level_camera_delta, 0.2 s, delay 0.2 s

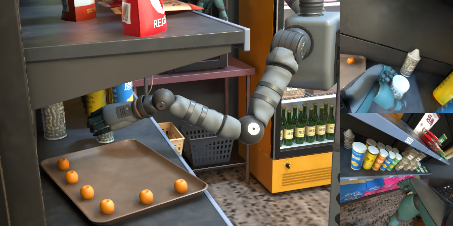R 131 239 1742, 0 100 0, -86 0 51, 96, tips 15 -12 123, 21 106 124, 4 106 125, -13 107 122, -28 104 102. L -210 472 1441, -41 54 73, 89 7 45, 68, tips 15 -7 124, 21 -89 126, 4 -91 125, -12 -89 122, -28 -91 109. Camera 538, -1 30 95, 100 4 0

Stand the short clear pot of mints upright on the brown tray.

R500500500500500500500 L497503505500500500499t500502500i500501500m500503500r500501500l500500500
